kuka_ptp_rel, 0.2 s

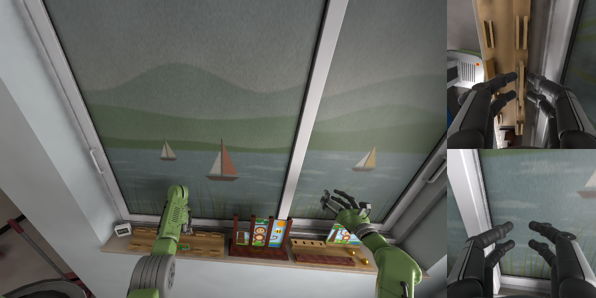R joints 23 -8 53 69 80 -55 49, 701 -274 1265, 94 33 0, 33 -94 0, 25, tips 19 -21 146, 18 20 146, -18 20 146, -18 -20 147. L joints 20 10 56 33 141 118 -48, 566 371 986, 4 1 -100, 98 20 4, 15, tips 19 16 147, 18 -15 147, -18 -17 147, -18 17 147. Torso joints 847. Base. Camera 122 26 1725, 86 25 -45, 28 -96 0

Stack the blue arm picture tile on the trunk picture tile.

R: GRIP(24.5)
L: PTP_REL {A1 -0.25, A2 0.17, A3 -0.57, A4 -0.11, A5 -0.25, A6 -0.53, A7 0.49}
L: GRIP(5.3)
L: SET_thumb({thumb_x 0.0, thumb_y -3.1, thumb_z 0.0})
L: SET_index({index_x 0.0, index_y 3.2, index_z -0.9})
L: SET_middle({middle_x 0.0, middle_y 2.7, middle_z 0.1})
L: SET_ring({ring_x 0.0, ring_y -2.7, ring_z 0.1})
